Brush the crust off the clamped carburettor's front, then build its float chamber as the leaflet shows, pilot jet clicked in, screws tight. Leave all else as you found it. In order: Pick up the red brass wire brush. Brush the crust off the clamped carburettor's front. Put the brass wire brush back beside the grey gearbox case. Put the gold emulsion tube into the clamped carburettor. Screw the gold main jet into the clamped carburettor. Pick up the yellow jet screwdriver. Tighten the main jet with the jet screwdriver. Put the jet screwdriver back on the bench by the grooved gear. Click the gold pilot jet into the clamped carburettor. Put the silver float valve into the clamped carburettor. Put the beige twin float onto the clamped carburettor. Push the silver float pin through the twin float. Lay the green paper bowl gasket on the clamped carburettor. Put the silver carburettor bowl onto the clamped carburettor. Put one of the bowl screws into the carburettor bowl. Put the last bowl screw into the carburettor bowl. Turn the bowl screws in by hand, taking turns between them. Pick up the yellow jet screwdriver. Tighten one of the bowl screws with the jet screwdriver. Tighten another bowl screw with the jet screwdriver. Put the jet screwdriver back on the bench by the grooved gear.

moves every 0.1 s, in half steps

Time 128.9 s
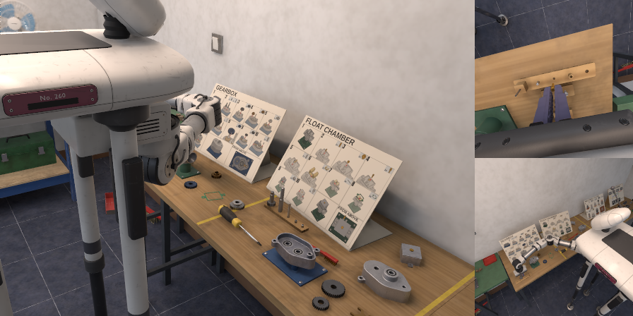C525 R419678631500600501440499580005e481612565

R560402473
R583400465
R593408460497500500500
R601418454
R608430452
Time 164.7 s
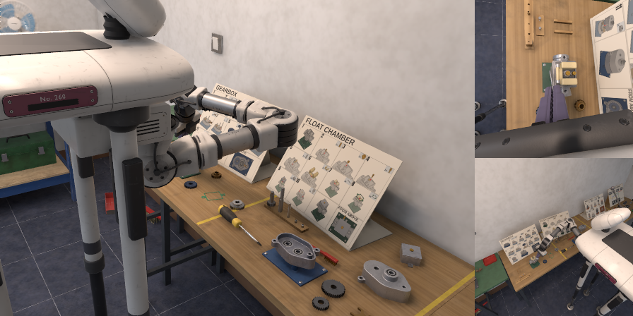C525 R458653597484588544567477570001e537607513

R545524468507522563500
R529530483505516548500
R511532499503510527500
R499522504501504511500
hold
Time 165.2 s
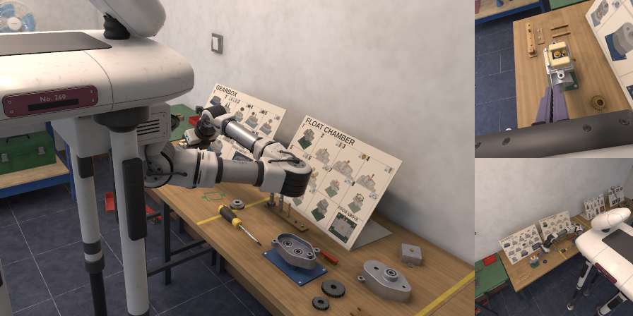C525 R465659593461577551580500561001e543629493

hold
hold
hold
R500502503
R497502506
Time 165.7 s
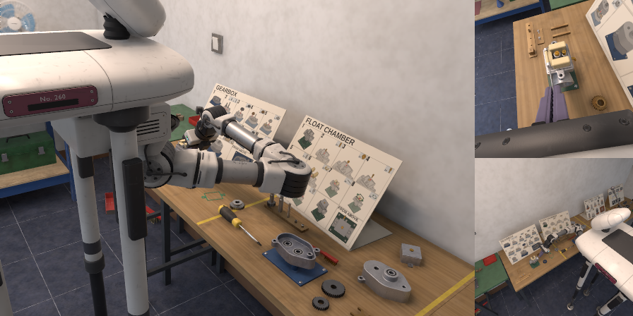C525 R464660593461576551580500560001e543629493

R495502509
R492500509
R493500507
R493500507
R495500509
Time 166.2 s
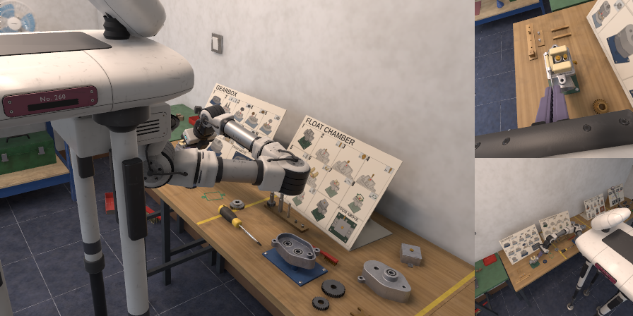C525 R463660595461577551580500561001e542629495

R493500510
R493500510
R493500510
R495500509
R495500509
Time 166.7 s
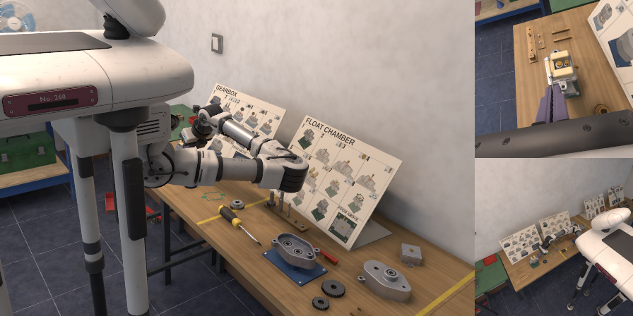C525 R461660598461577551580500561001e542628499

R495500509
R493500510
hold
R497500503
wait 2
R500500500500500500510
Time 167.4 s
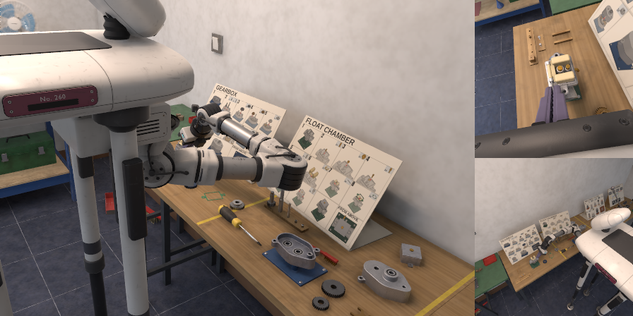C525 R460660599461577551580500561001e541628501

R500500500500500500507
hold
hold
hold
hold
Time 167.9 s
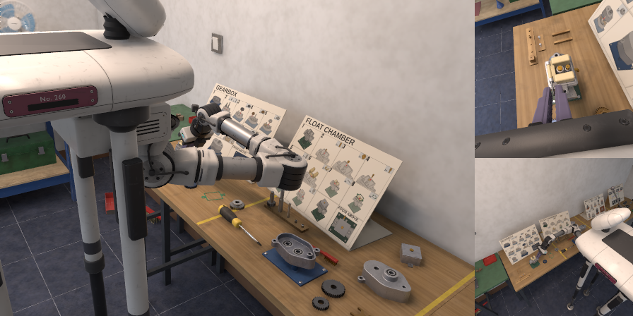C525 R460660599461577551580500561007e541628501

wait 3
R511498485
R523496472497500497500
R524498473479500484500
R516502488459500468500
R508504500444500457500
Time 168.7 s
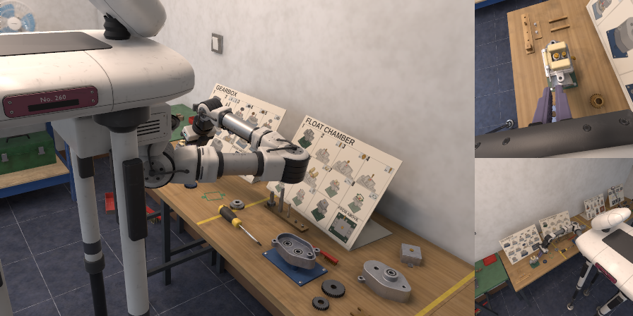C525 R464660595469586540580500561007e541620503

R509502502440502453500
R510496501444500457500
R508494500454500464500
R504496501473500479500
hold
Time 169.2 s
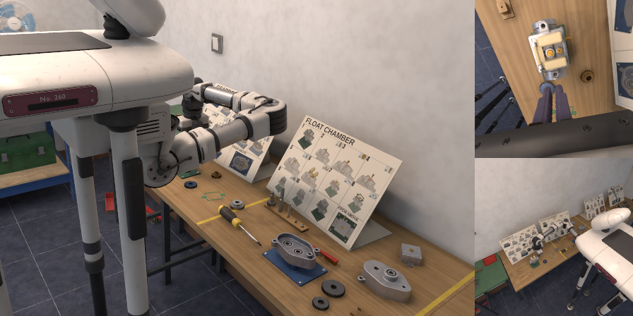C525 R465660595499600501580500560007e528600529

R501500499
hold
hold
R499500501
R496502504
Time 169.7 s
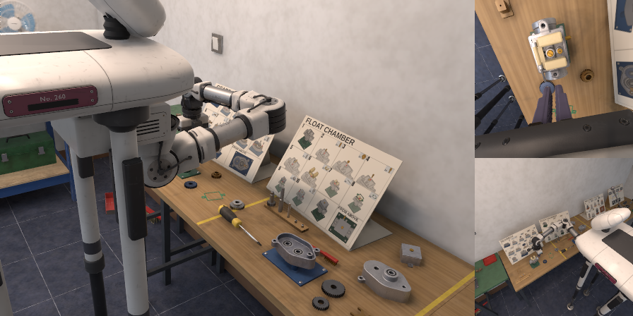C525 R466660595500600500580500560007e528600529

R493502507
R492502509
R493500510
R493500510
R493500510
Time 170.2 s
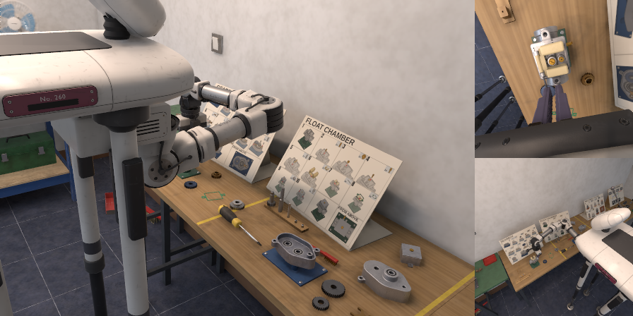C525 R464660597500600500580500560007e526600531

R493500507
R493500507
R492500509
R493500510
R493500510
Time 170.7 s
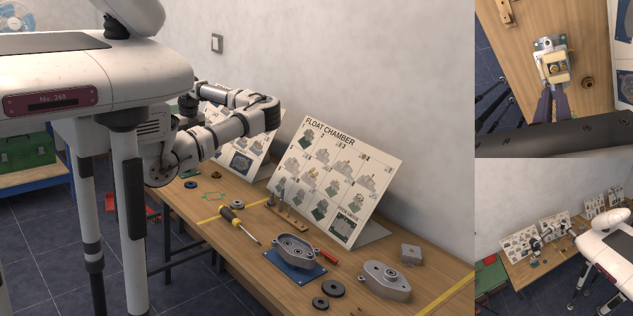C525 R462660599500600500580500560007e524600533

R495500509
R493500507
R495500506
R496500504
R500500500
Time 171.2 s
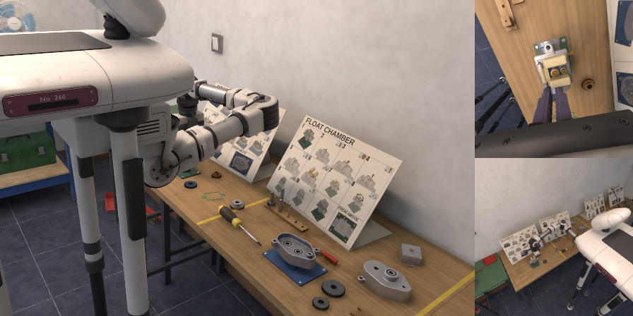C525 R461660601500600500580500560007e523600535

hold
hold
hold
hold
hold
R507476490
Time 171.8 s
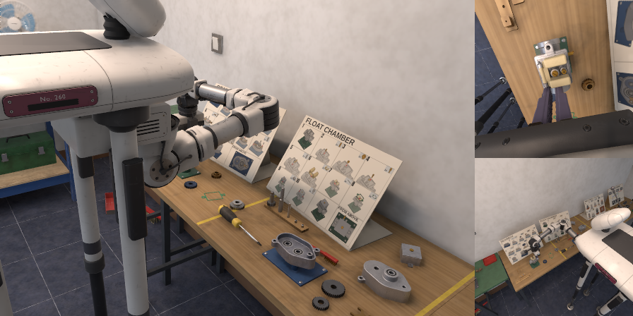C525 R461660601500600500580500560007e523600535

R516454479500496500540
R529454462500474500540
R540476447499448499540
R549500440497432500540
R552516437499428501536
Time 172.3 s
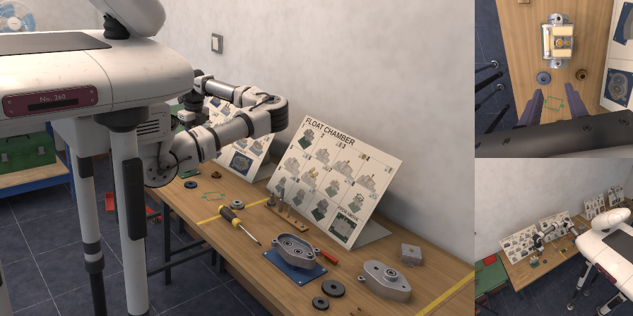C525 R469653591500600500559500581044e530597524

R552532434499426501500
R552540434500426500500
R552552434499426499500
R551560435499426499500
R549572437497426500500
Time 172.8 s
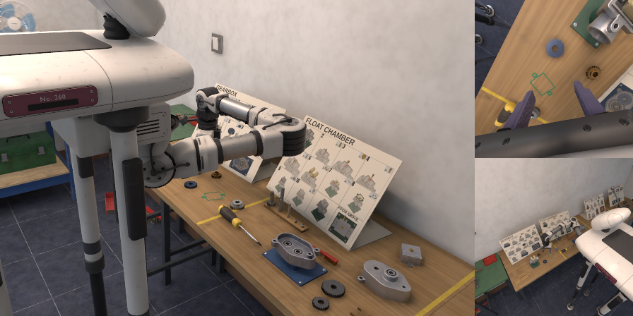C525 R482664574500600500498500600066e540607505

R544576443499430501500
R531572460499454501500e514548448
R515558481500480500500
R504534496
hold
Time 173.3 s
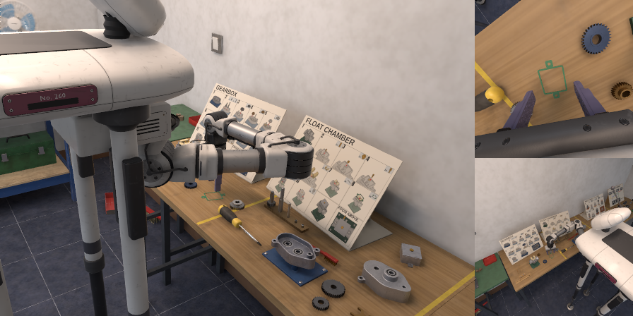C525 R489679566500600500465500594066e543617494

R500500500
hold
hold
R500520500500502500492
R499540499
R500546497500504500500
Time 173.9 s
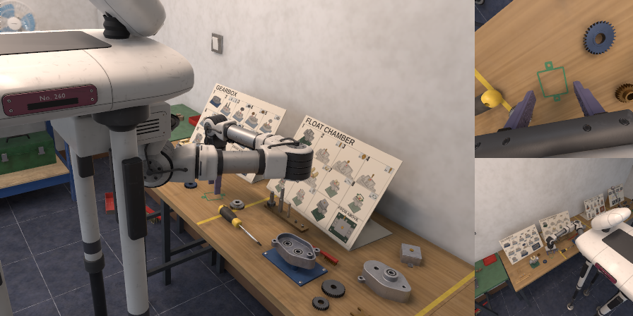C525 R489683566500600500466500594058e543618494

R499536499
R499524499
R499516499
R500512500
R500510500
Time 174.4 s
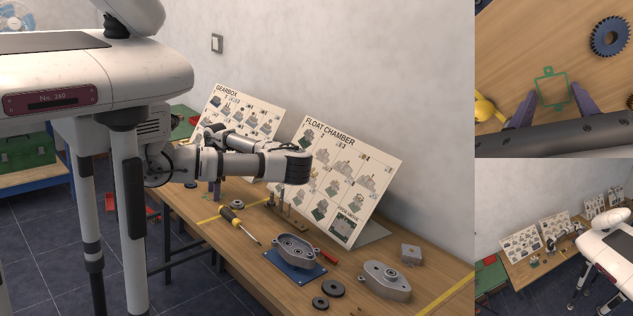C525 R488689565500600500467500595058e543621494

R500508500
R500508500499500499500
hold
hold
R500508500500500500500
R500508500500500500497
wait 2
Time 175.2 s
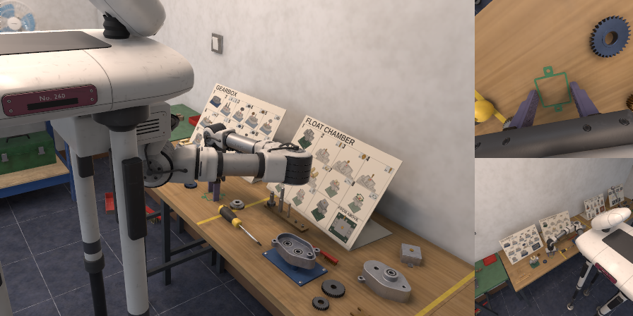C525 R488689565500600500467500595054e543621494

R500508500500500500497
hold
R500508500500500500497
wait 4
R503504500
R501500499500500503500
R501498499495500514500
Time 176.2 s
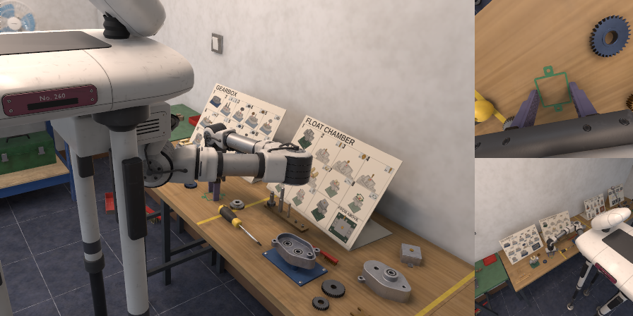C525 R488689565499600500467499595051e543621493

R500496500491500527500
R501496501488500535500
R500496500488500535497
R500496500493500523500
hold
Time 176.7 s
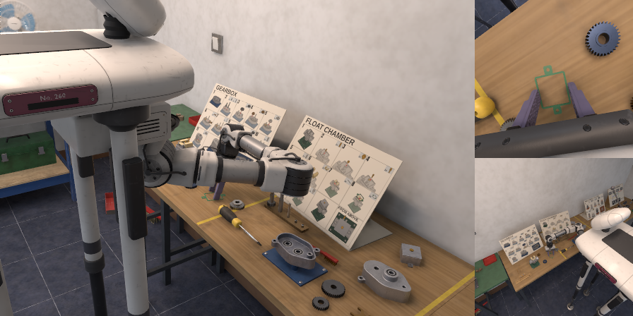C525 R489688565475597492468499595046e543627489

hold
R500500500500500497514
R501498499505500483500
R501496499510500468500
R500494497512500463500
